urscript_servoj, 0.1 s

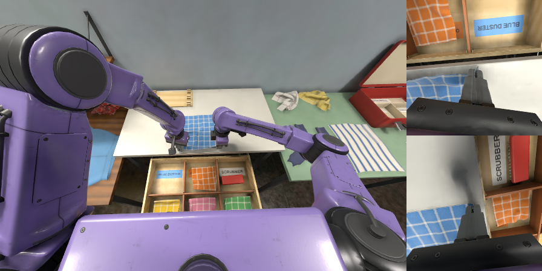R joints 63 36 101 108 -73 -114 17, 430 -92 142, -4 -1 -100, -100 0 4, 2. L joints 135 -12 17 110 1 -31 19, 423 101 143, -4 0 -100, 27 96 -1, 2. Torso joints 790. Base. Camera 118 -2 749, 53 -2 -85, -3 -100 0
servoj([1.0924, 0.6312, 1.7687, 1.8851, -1.2702, -1.9846, 0.2898]) # right
rq_move(250) # right
servoj([2.3646, -0.2020, 0.3053, 1.9284, 0.0102, -0.5348, 0.3389]) # left
rq_move(249) # left
set_torso([0.790])
set_base([0.000, 0.000, 0.0000])

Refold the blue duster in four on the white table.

servoj([1.0714, 0.6421, 1.7596, 1.9138, -1.3389, -1.9551, 0.2930]) # right
rq_move(242) # right
servoj([2.3679, -0.2314, 0.3002, 1.9644, -0.0134, -0.4384, 0.3304]) # left
rq_move(245) # left
set_base([0.000, 0.000, -0.0002])
